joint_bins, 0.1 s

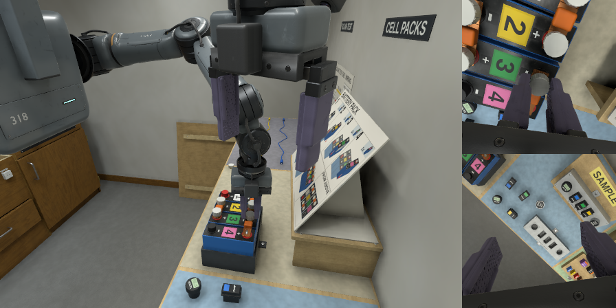R joints 133 12 -138 61 -78 55 -111, 603 -217 453, 2 6 -100, 85 -53 -1, 94. L joints 100 3 -123 71 -62 20 78, 559 43 133, -1 0 -100, 99 16 -1, 22. Torso joints 773. Base. Camera 621 -468 563, -19 87 -45, 98 20 -2

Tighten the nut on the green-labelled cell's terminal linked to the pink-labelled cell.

128 128 128 128 128 128 128 255 132 125 120 129 136 134 87 44 128 128 128 128
